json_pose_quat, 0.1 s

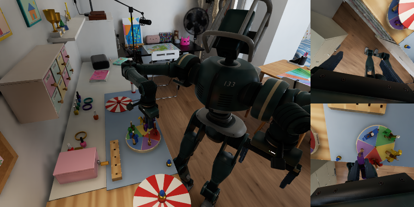R 380 -173 173, 0 0 -100, -20 -98 0, 16. L 344 303 268, 0 0 -100, 0 -100 0, 110. Base. Camera 795 296 744, -57 -58 -58, -71 70 -1
{"right": {"position": [0.380, -0.173, 0.173], "rotation": [0.002, 0.995, -0.103, -0.002], "gripper": 0.016}, "left": {"position": [0.344, 0.303, 0.268], "rotation": [0.000, -1.000, 0.000, 0.000], "gripper": 0.110}, "base": [0.000, 0.000, 0.000]}

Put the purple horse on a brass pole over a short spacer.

{"right": {"position": [0.381, -0.173, 0.162], "rotation": [0.001, 0.995, -0.104, 0.001], "gripper": 0.000}}
